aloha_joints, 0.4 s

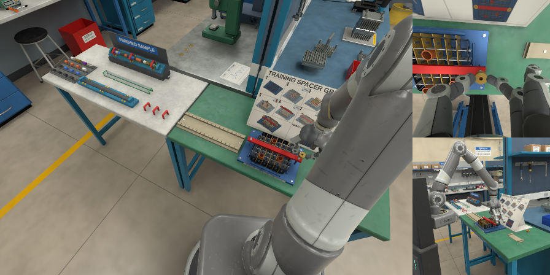R joints 23 24 -4 119 -12 43 76, 470 -211 110, -1 -3 -100, -39 -92 3, 23, tips 0 -25 175, 30 103 173, 0 22 176, -30 95 176. Torso joints 816. Base. Camera 12 164 816, 58 5 -81, 9 -100 0
[0.402, 0.425, -0.063, 2.078, -0.204, 0.743, 1.333, 0.15, 0.000, -0.025, 0.175, 0.030, 0.103, 0.173, 0.000, 0.022, 0.176, -0.030, 0.095, 0.176, 0.816, 0.000, 0.000, 0.000]

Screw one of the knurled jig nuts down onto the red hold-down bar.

[0.400, 0.430, -0.062, 2.085, -0.197, 0.724, 1.339, 0.05, 0.000, -0.015, 0.172, 0.030, 0.109, 0.170, 0.000, 0.007, 0.171, -0.030, 0.095, 0.176, 0.816, 0.000, 0.000, -0.001]
